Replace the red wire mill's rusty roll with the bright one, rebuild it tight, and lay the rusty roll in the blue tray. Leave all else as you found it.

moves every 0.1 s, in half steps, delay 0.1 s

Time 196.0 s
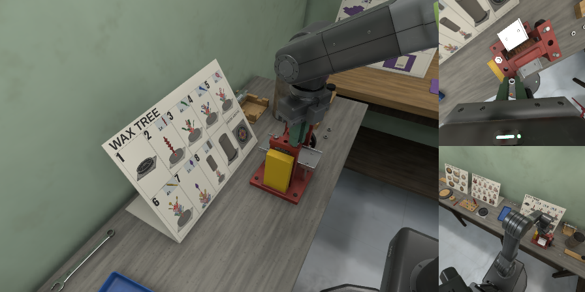C544 R541609364500600500586500552012e582490305

R497480486500520500500
R491488472500540500500
R486506455500566500500
R481520443500588500500
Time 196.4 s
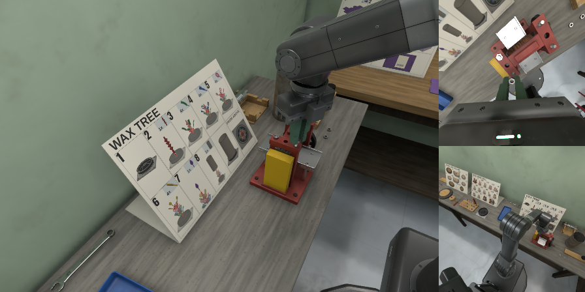C544 R540606360500600500595500532012e584489302

R479530437500598500500
R479536435500602500500
R480542433500604502500
R480546433500602502500
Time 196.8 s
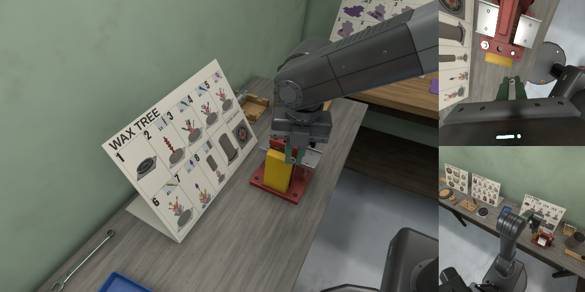C544 R536613346501600500592499461012e581490299

R478548433498602500500
R479552435498604500500
R479556435500604500500
R479558435500602502500
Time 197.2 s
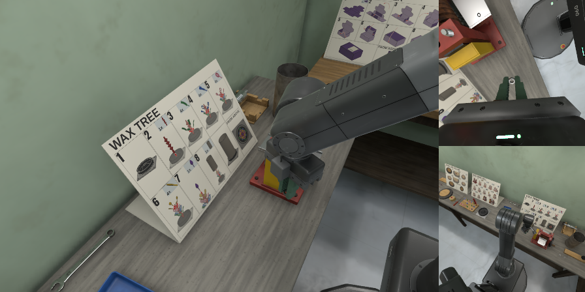C544 R531622334501600500548500413012e575491298

R481566435500602502500
R481572439498598502500
R483574447498582502500
R488570461498564500500
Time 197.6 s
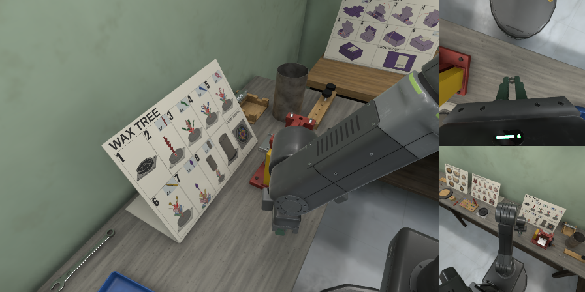C544 R526639319500600500469500405012e557498295

R495556476500538500500
R497542490500518502500
R500530498
R502524500
